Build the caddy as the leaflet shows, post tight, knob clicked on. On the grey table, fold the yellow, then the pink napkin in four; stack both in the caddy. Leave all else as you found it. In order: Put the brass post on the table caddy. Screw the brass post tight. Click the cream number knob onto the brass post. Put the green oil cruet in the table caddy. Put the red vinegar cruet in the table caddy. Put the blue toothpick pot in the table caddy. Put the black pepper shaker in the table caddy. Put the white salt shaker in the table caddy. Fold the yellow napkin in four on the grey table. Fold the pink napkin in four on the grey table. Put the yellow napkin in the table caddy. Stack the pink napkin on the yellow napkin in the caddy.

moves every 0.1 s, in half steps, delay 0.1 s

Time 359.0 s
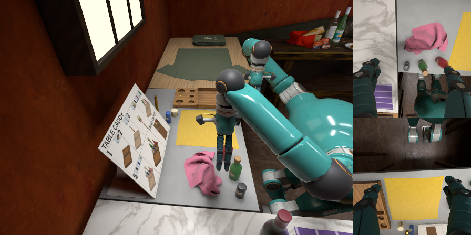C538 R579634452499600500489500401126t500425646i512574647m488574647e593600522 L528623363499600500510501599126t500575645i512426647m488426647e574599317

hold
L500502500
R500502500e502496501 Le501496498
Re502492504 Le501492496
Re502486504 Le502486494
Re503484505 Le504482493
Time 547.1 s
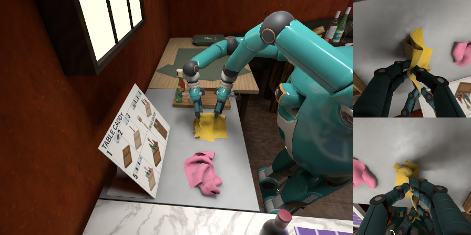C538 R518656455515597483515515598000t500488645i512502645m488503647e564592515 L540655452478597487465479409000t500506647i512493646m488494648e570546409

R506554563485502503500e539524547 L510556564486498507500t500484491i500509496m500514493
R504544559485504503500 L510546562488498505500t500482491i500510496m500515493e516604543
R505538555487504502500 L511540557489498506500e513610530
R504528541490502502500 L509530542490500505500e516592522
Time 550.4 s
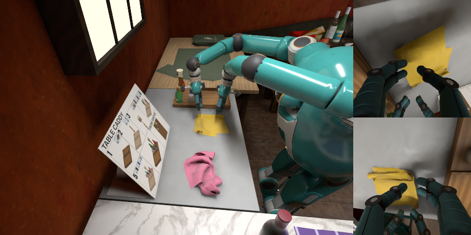C538 R520659482512598487513511599020t500481645i512517646m488518647e574589529 L547661470482598491459485410020t500519645i512482647m488482647e556572405

R502466494517478504500t500494500 L501472459517522483500
R507476495507468504500 L491478455505530488500
R508482494500462503500 L484482452499534492500
R510484495497462503500 L481482449498536493500
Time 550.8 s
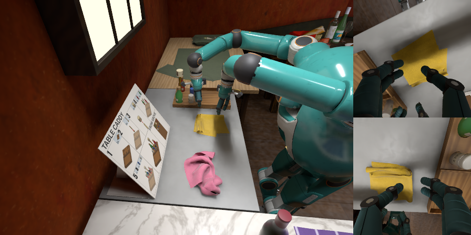C538 R521653481510599500497500600035t500473645i512525647m488526647e573586527 L547655462491600503445498417035t500527645i512475647m488474647e549568393

R508484494498462506500 L479482448497538495500
R508484494498462506500e508484507 L479484448494538495500
R510484495496462505500 L479484448495538496500
R510484495497462503500 L479482450497538495500
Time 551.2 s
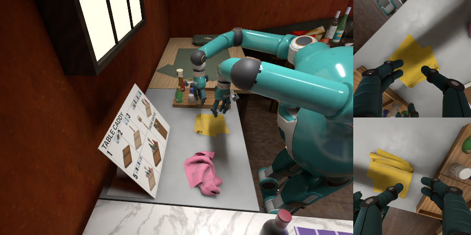C538 R523649479507600501469501595036t500473645i512526647m488526647e574584529 L543652451496600502424499435036t500527645i512475647m488474647e544566381

R510486495499462504500 L480486453497538495500
R508482494498464506500 L477490459497538497500
R510484495497464503500 L478496468497538497500
R510486495497462503500 L478500476498538499500
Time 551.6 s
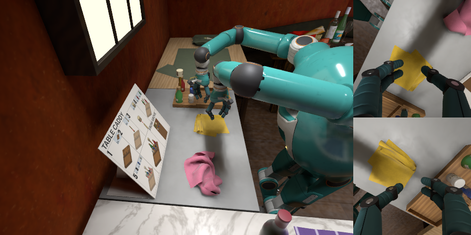C538 R525646478503600501443501582036t500473645i512526647m488526647e576582530 L538648441500600501409500460036t500527645i512475647m488474647e542566371

R511488494497462503500 L476502479500538500500
R512490495499462504500 L476502482500540500500
R517494496499462502500 L478504483500540500500
R520498496500462500500 L478506483500538500500
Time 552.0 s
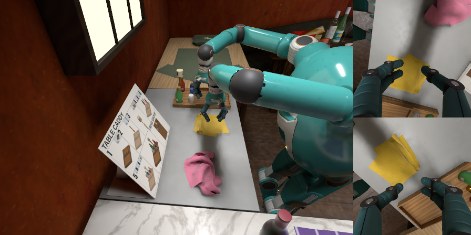C538 R527643477500600500422500563036t500473645i512526647m488526647e578581532 L533649436500600500401500488036t500527645i512475647m488474647e541568366

R520500496500462500500 L476506482500536500500
R520500496500462500500e506492505 L478504483500536500500
R520500496500462500500 L481504486502532501500
R521500494500462500500 L485502490502524501500
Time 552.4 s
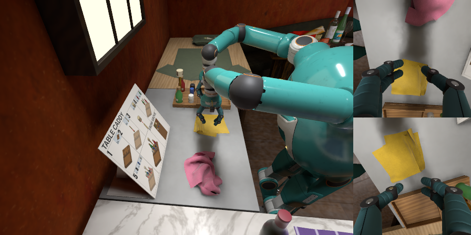C538 R531643476500600500408500538036t500473645i512526647m488526647e579580533 L528650432501600500401501516036t500527645i512475647m488474647e540570362

R521500494498462499500 L492500493500514500500
R520500496498462499500 L497500497
R520500496500462500500
R520500496500462500500
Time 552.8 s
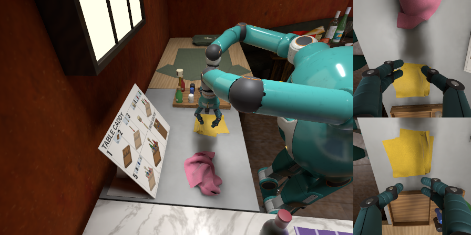C538 R536643475500600500400500510036t500473645i512526647m488526647e581580534 L526650431500600500404500528036t500527645i512475647m488474647e539571361

R521500494500462500500
R521500494500462500500
R518500494500462500500
R518500494498462499500
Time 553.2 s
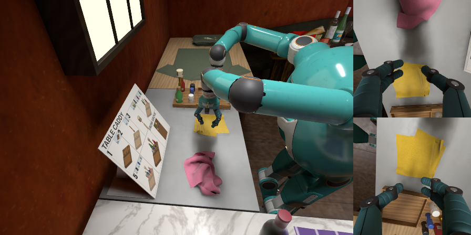C538 R540643474500600500402500481036t500473645i512526647m488526647e582580535 L526650431500600500404500527036t500527645i512475647m488474647e539571361

R519502493498462499500
R518506492500462500500
R516506490500462500500e498496499
R516508488500462500500
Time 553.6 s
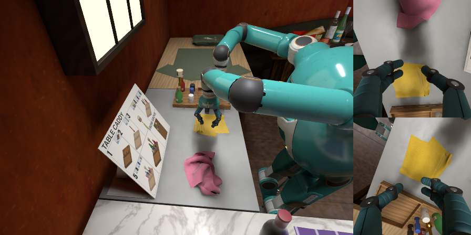C538 R544643472500600500411500454036t500473645i512526647m488526647e583581536 L526650431500600500404500527036t500527645i512475647m488474647e539571361

R515508486500464500500 L500500500
R516508488500462500500
R515508489500462500500
R515508486498462499500
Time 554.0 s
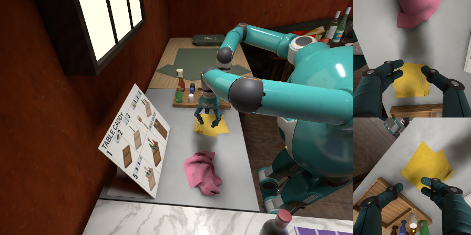C538 R547645469500600500428500431036t500473645i512526647m488526647e582581535 L526650431500600500404500527036t500527645i512475647m488474647e539571361

R515508486498462499500
R513508488500462500500
R515510489500462500500
R516510488500462500500
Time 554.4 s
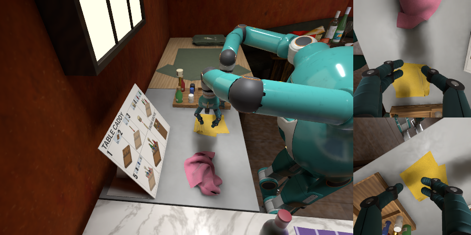C538 R551647467500600500451500413036t500473645i512526647m488526647e581582535 L526650431500600500404500527036t500527645i512475647m488474647e539571361

R516508488500462500500
R516508488500462500500
R515508486500464500500
R513508488500464500500e494498495
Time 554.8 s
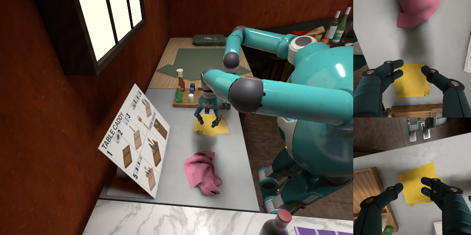C538 R554648464500600500478500402036t500473645i512526647m488526647e579584534 L526650431500600500404500527036t500527645i512475647m488474647e539571361

R512508492500468500500
R509504492500476500500
R505504494498486499500
hold
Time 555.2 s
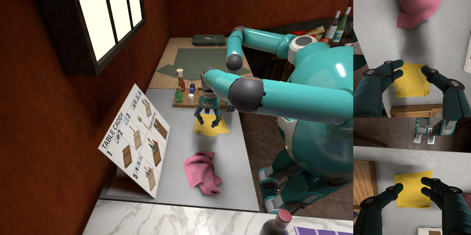C538 R557650461500600501502501400036t500473645i512526647m488526647e578584532 L526650431500600500404500527036t500527645i512475647m488474647e539571361

R500500500
hold
Rt500501500i500499500m500499500
R500510494t500502500i500498500m500498500
R497524485t500507498i500494498m500494498
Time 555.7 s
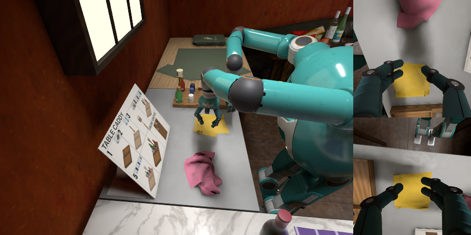C538 R557650461501600500503500400035t500473645i512526647m488526647e578584532 L526650431500600500404500527036t500527645i512475647m488474647e539571361

R494546473499498502500t500503499i500497499m500497499
R492564461497496500500t500508498i500494499m500494499
R493572459497496500500t500498501i500502501m500501501
R493568465m500502501
